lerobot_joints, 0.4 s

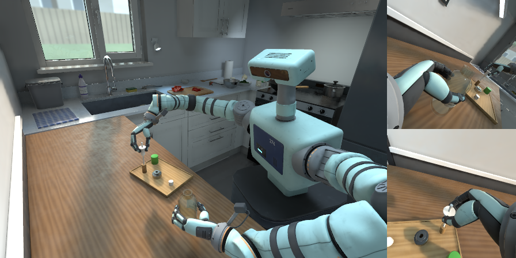R joints 77 69 -46 105 99 -70 81, 580 -145 119, -4 50 -86, 100 7 0, 12, tips 12 26 105, 17 51 105, 3 51 105. L joints -55 138 35 120 83 48 72, 472 149 79, 0 -99 -17, -100 0 0, 48, tips 13 -9 105, 18 -69 105, 3 -70 105. Torso joints 186. Base. Camera 585 565 525, -26 -87 -42, -96 28 2
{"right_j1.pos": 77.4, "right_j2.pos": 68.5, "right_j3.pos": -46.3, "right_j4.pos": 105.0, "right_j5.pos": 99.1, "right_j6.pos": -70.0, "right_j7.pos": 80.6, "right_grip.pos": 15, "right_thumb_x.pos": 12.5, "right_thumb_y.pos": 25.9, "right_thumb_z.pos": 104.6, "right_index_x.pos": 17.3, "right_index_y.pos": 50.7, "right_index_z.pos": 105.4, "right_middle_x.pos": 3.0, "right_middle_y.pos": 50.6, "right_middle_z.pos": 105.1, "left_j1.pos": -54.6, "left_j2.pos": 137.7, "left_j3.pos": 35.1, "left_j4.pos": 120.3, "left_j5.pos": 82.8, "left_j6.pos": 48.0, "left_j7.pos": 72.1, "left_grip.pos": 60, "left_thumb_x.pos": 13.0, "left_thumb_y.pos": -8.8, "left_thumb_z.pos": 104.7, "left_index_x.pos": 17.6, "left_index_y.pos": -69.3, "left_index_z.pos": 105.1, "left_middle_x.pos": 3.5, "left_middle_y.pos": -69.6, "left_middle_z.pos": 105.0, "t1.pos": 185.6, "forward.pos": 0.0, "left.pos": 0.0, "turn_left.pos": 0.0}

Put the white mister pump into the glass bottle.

{"right_j1.pos": 83.4, "right_j2.pos": 68.7, "right_j3.pos": -45.8, "right_j4.pos": 102.3, "right_j5.pos": 105.5, "right_j6.pos": -75.1, "right_j7.pos": 80.8, "right_grip.pos": 0, "right_thumb_x.pos": 12.8, "right_thumb_y.pos": 31.8, "right_thumb_z.pos": 102.8, "right_index_x.pos": 17.2, "right_index_y.pos": 45.8, "right_index_z.pos": 103.4, "right_middle_x.pos": 3.2, "right_middle_y.pos": 48.8, "right_middle_z.pos": 104.5, "left_j1.pos": -54.7, "left_j2.pos": 137.8, "left_j3.pos": 35.1, "left_j4.pos": 120.1, "left_j5.pos": 82.7, "left_j6.pos": 48.0, "left_j7.pos": 72.1, "left_grip.pos": 41, "left_thumb_x.pos": 13.5, "left_thumb_y.pos": -43.8, "left_thumb_z.pos": 95.7, "left_index_x.pos": 16.8, "left_index_y.pos": -45.9, "left_index_z.pos": 100.3, "left_middle_x.pos": 3.6, "left_middle_y.pos": -56.3, "left_middle_z.pos": 102.1, "t1.pos": 185.5, "forward.pos": 0.0, "left.pos": -0.1, "turn_left.pos": 0.0}
